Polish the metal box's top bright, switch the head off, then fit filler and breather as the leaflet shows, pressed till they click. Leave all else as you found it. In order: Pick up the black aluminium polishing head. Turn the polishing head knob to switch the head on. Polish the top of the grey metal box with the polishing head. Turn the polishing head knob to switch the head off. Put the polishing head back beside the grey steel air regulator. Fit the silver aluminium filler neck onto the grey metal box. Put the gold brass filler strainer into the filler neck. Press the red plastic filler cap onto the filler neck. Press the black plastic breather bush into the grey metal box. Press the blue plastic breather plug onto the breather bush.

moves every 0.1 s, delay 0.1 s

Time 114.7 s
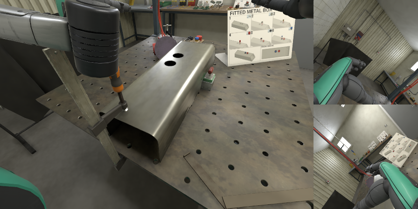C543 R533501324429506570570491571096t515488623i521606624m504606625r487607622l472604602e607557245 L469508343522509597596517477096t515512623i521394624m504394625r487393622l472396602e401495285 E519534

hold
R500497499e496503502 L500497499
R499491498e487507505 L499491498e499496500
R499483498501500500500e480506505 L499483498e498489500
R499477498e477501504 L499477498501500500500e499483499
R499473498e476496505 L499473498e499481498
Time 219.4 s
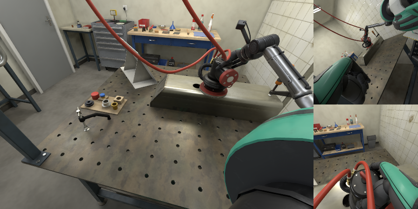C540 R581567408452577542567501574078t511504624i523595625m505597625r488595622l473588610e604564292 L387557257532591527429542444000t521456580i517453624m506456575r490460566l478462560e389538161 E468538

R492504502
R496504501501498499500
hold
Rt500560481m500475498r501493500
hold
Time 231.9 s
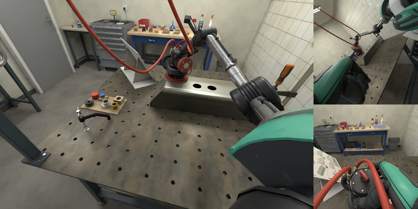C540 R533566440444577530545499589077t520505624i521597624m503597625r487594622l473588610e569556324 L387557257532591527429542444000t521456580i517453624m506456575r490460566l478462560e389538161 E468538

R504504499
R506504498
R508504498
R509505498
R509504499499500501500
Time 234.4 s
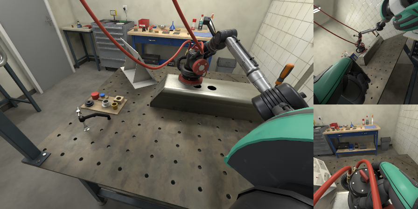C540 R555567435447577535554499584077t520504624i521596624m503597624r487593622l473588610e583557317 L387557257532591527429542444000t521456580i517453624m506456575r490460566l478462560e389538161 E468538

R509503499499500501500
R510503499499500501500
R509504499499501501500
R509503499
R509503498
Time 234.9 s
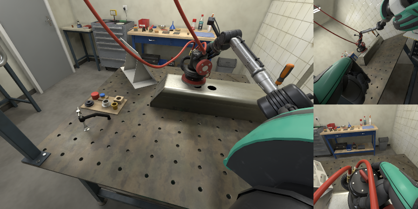C540 R560567435447577537556499583077t520504624i521596624m503597625r487593622l473588610e586556316 L387557257532591527429542444000t521456580i517453624m506456575r490460566l478462560e389538161 E468538

R509503499499501500500
R509503499
R509503499
R509503498499500501500
R509503498499501501500
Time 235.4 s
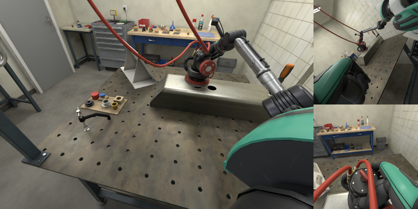C540 R565567433449577538558499581077t521504624i521596624m503597625r487593622l473588610e588556314 L387557257532591527429542444000t521456580i517453624m506456575r490460566l478462560e389538161 E468538

R509503499
R509503499499501501500
R509503499
R510503499499500500500
R510503499499500500500
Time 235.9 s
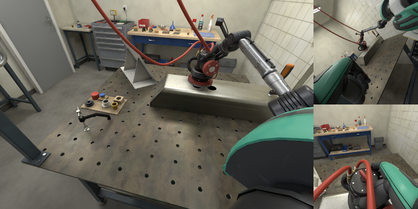C540 R570567432449577539560499580077t521504624i521596624m503597625r487593622l473588610e591555312 L387557257532591527429542444000t521456580i517453624m506456575r490460566l478462560e389538161 E468538

R509503499499501501500
R509503499
R509502499499500501500
R509502499499500501500
R509502499499501501500
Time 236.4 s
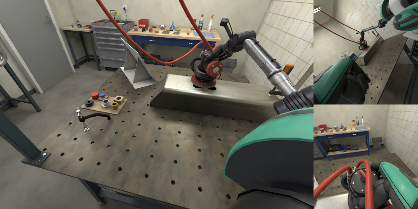C540 R575567431451577540562499578077t521505624i521597624m502597625r487593622l473588610e593554311 L387557257532591527429542444000t521456580i517453624m506456575r490460566l478462560e389538161 E468538

R509503498
R510503498499500501500
R510503498499500501500
R510502498499501501500
R509502499
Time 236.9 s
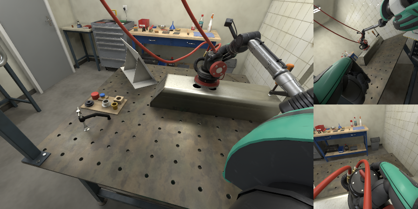C540 R580568430451577542564499577077t521504624i521596624m503597625r487593622l473588610e595553309 L387557257532591527429542444000t521456580i517453624m506456575r490460566l478462560e389538161 E468538

R508502499499500500500
R509503499499501500500
R509503498
R506503499499500501500
hold
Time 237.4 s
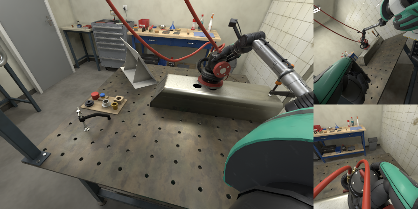C540 R585568429453577543567499575077t521505624i521596624m502597625r487593622l473588610e598552307 L387557257532591527429542444000t521456580i517453624m506456575r490460566l478462560e389538161 E468538

R500502501
hold
hold
R501503500
R505503500
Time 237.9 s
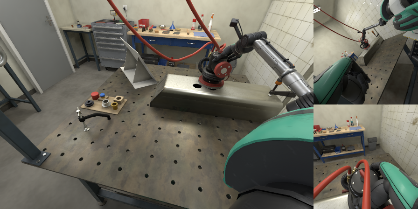C540 R585568429453577543567499574077t521505624i521596624m502597625r487593622l473588610e598552307 L387557257532591527429542444000t521456580i517453624m506456575r490460566l478462560e389538161 E468538

R508503499499500501500
R509503499499501501500
R509503499
R509503498499501501500
R510503498
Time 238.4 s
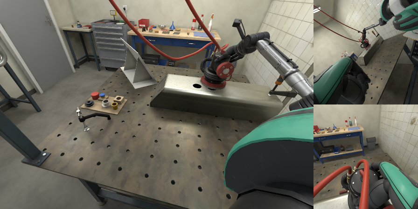C540 R589568428454577544568499573077t521504624i521596624m502597625r487593622l473588610e599551306 L387557257532591527429542444000t521456580i517453624m506456575r490460566l478462560e389538161 E468538

R509503499499500501500
R509503499499500501500
R509503498499501500500
R509503498
R509502499499500501500
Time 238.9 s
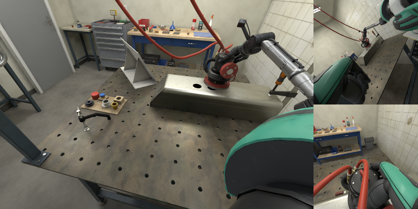C540 R594568427455577545570499572077t521504624i521596624m502597625r487593622l473588610e601550304 L387557257532591527429542444000t521456580i517453624m506456575r490460566l478462560e389538161 E468538

R509502499500500501500
R509502499500501501500
R509502498
R509502498499500501500
R509502499499500500500
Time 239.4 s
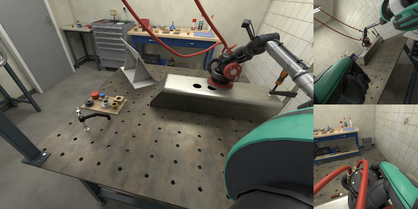C540 R598568426456577546572499569077t521504624i521596624m502597625r487593622l473588610e601550303 L387557257532591527429542444000t521456580i517453624m506456575r490460566l478462560e389538161 E468538

R509502499499501500500
R510503499
R510502498500501501500
R509503498
R509502499499500501500
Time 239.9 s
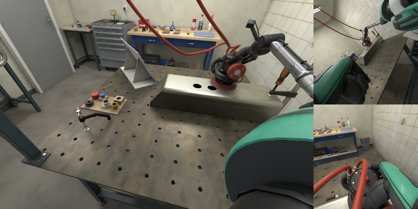C540 R604568425458577547574499567077t521505624i521597624m502597625r487593622l473588610e602551302 L387557257532591527429542444000t521456580i517453624m506456575r490460566l478462560e389538161 E468538

R509502499499500501500
R509502498500501501500
R509503498
R509503499499500501500
R509502499499501501500
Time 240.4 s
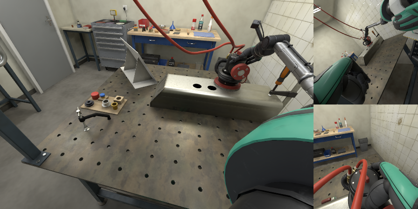C540 R608568424458577549575499566077t521504624i521596624m502597625r487593622l473588610e602552301 L387557257532591527429542444000t521456580i517453624m506456575r490460566l478462560e389538161 E468538

R509503499
R509503498
R509503498499500500500
R509503499499501500500
R509503499500501501500
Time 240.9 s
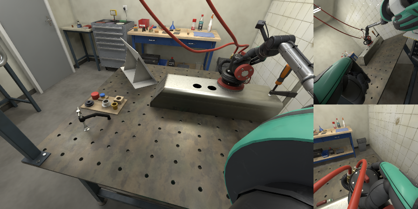C540 R614568423460577549577499564077t521505624i521596624m502597625r487593622l473588610e603552301 L387557257532591527429542444000t521456580i517453624m506456575r490460566l478462560e389538161 E468538

R510503499500501501500
R510503498
R510503498499500501500
R509503499499500501500
R509502499500501501500
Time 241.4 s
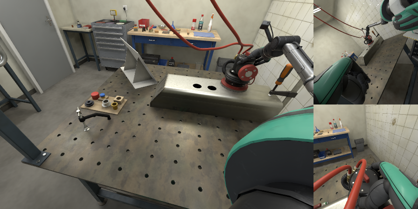C540 R619568422461577551579499562077t522504624i521596624m502597625r487593622l473588610e603552301 L387557257532591527429542444000t521456580i517453624m506456575r490460566l478462560e389538161 E468538

R509503499
R509503499499500501500
R509502499499501501500
R509502498
R509503498
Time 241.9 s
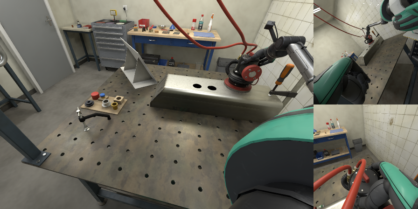C540 R623568421463577552580499559077t521505624i521597624m502597625r487594622l473588610e603552301 L387557257532591527429542444000t521456580i517453624m506456575r490460566l478462560e389538161 E468538

R510502499500500500500
R509503499499501500500
R509502499499501501500
R508502499
R507503499500500501500
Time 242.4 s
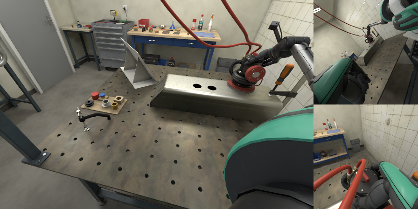C540 R628569420464577552582499557077t522505624i521597624m502597625r487593622l473588610e603552301 L387557257532591527429542444000t521456580i517453624m506456575r490460566l478462560e389538161 E468538

R505502499
R505502499
R505502500499500500500
R505503500
R505503499500500501500
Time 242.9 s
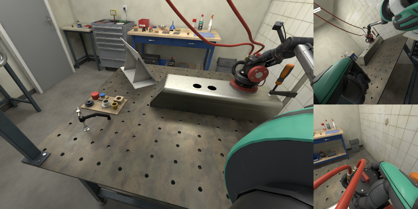C540 R631569419465577553583499556077t522505624i521597624m502597625r487593622l473588610e603552301 L387557257532591527429542444000t521456580i517453624m506456575r490460566l478462560e389538161 E468538

R506502499500500501500
R505502500t500561479
R505502500
hold
hold
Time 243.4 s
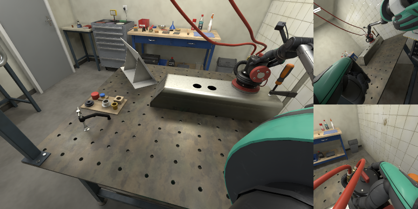C540 R634569419465577553583499555077t522505624i521597624m502597625r487593622l473588610e603551301 L387557257532591527429542444000t521456580i517453624m506456575r490460566l478462560e389538161 E468538

hold
hold
hold
R501501500
R503501500
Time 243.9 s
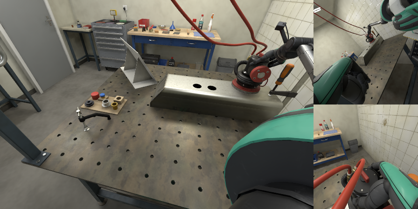C540 R634569419466577554583499555077t523505624i521597624m502597625r487593622l473588610e603551301 L387557257532591527429542444000t521456580i517453624m506456575r490460566l478462560e389538161 E468538

R505501500
R505502499
R503502498
R500502497
R498503496
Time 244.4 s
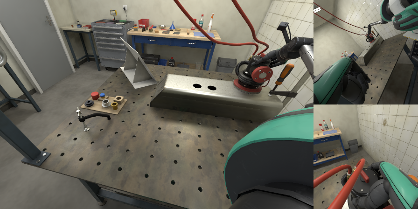C540 R636569418466577554583499555077t523505624i521597624m502597625r487593622l473588610e603551301 L387557257532591527429542444000t521456580i517453624m506456575r490460566l478462560e389538161 E468538

R497503496
R497503496
R498503496
R498502496
R498503494
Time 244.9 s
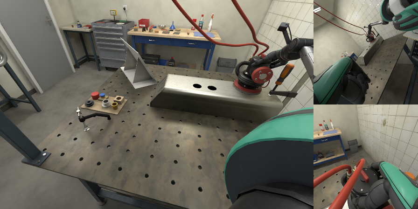C540 R635569416466577554583499555077t523505624i521597624m502597625r487593622l473588610e604555299 L387557257532591527429542444000t521456580i517453624m506456575r490460566l478462560e389538161 E468538

R498503494
R498502495
R498503496
R497503497
R497503496
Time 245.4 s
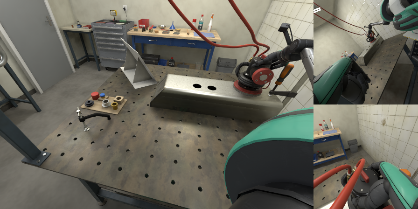C540 R634569413466577554584499555077t523505624i521597624m502597625r487593622l473588610e604558297 L387557257532591527429542444000t521456580i517453624m506456575r490460566l478462560e389538161 E468538

R497503495
R498503494
R497503493
R496503492
R496503492
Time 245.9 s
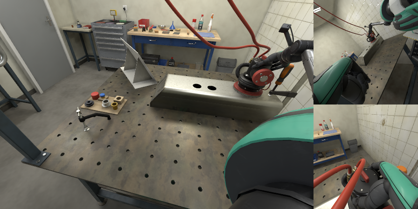C540 R632569410466577554584498555077t523505624i521597624m502597625r487593622l473588610e604562294 L387557257532591527429542444000t521456580i517453624m506456575r490460566l478462560e389538161 E468538

R497503490
R497503489
R497503492
R497502494
R497503495
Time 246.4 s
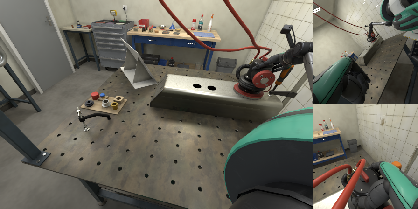C540 R631569406466577554584498555077t524505624i521597624m502597624r487593622l473588610e604567291 L387557257532591527429542444000t521456580i517453624m506456575r490460566l478462560e389538161 E468538

R497503496
R499503496
R499503495
R499503495
R499503496
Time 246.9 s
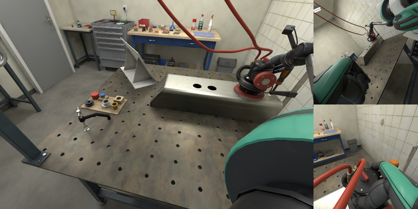C540 R630569403466577554584498555077t524505624i521597624m502597624r487593622l473588610e603569289 L387557257532591527429542444000t521456580i517453624m506456575r490460566l478462560e389538161 E468538

R499502496
R498503496
R498503495
R498502495
R499502496
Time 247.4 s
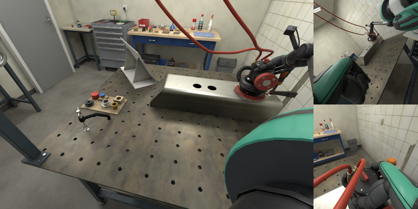C540 R629569400466577554584499555077t524505624i521597624m502597624r487593622l473588610e603571287 L387557257532591527429542444000t521456580i517453624m506456575r490460566l478462560e389538161 E468538

R498502497
R497503499
R496503500
R495503502499498501500t497561480m502474498
R494503502499497501500
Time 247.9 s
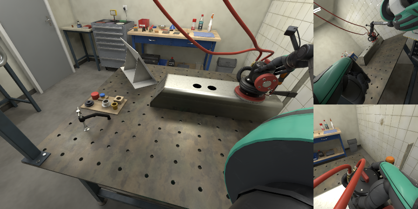C540 R628569398466577554584499555077t524505624i521597624m502597624r487593622l473588610e603573286 L387557257532591527429542444000t521456580i517453624m506456575r490460566l478462560e389538161 E468538

R494503502
R495503502
R495503502499498501500
R495502502
R495503502
